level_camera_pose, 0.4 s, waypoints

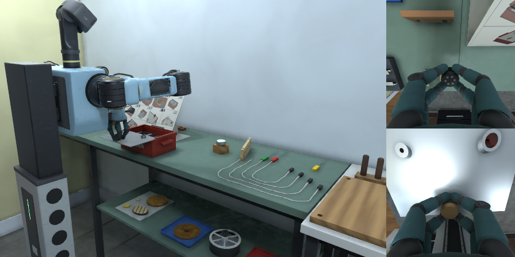R -332 400 1324, 0 100 1, 74 1 -68, 0, tips 20 -8 129, 19 6 130, -19 7 129, -19 -7 129. L -528 369 1795, 0 100 0, 77 0 -64, 6, tips 19 10 130, 19 -12 131, -19 -14 130, -19 12 130. Base. Camera 502, 0 26 97, 100 -1 0
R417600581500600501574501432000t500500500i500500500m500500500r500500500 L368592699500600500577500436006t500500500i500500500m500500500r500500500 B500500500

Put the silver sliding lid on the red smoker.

R427600594501600502573501432000t498509496i500481489m500483490r500519490 L368592699500600500577500436000t499495498i500509497m500509497r500490496
